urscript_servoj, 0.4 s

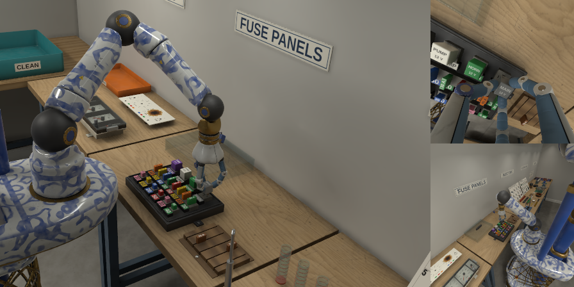R joints -29 47 -61 115 54 52 28, 457 -128 86, 1 0 -100, -1 -100 0, 24, tips 0 -16 145, 19 11 145, -19 11 145. Torso joints 540. Base. Camera -241 -1103 874, 52 71 -48, 82 -56 7
servoj([-0.5027, 0.8195, -1.0663, 2.0067, 0.9447, 0.9115, 0.4922])
rq_move(212)
set_thumb([0.000, -0.016, 0.145])
set_index([0.019, 0.011, 0.145])
set_middle([-0.019, 0.011, 0.145])
set_torso([0.540])
set_base([0.000, 0.000, 0.0000])

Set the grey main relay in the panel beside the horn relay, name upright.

servoj([-0.5223, 0.8623, -1.0800, 1.9842, 0.9387, 0.9455, 0.5278])
rq_move(239)
set_thumb([0.000, -0.001, 0.137])
set_index([-0.005, 0.001, 0.132])
set_middle([0.005, 0.000, 0.131])
